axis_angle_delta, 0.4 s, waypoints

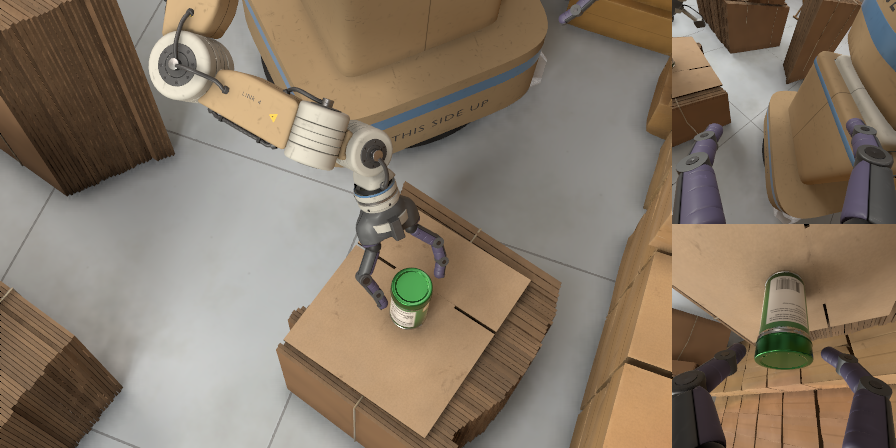R 627 -260 364, 61 6 -79, -9 100 1, 79, tips 0 -48 145, 0 48 146. L 318 112 530, -27 -79 -55, -94 9 32, 126, tips 0 75 146, 0 -74 147. Camera 1026 -521 1619, -39 15 -91, 40 92 -2

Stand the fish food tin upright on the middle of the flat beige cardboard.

right position: -2.2 -0.2 4.8; gripper: 7.9; thumb: 0.0 0.0 0.0; index: 0.0 0.0 0.0
left position: 0.0 0.0 0.0
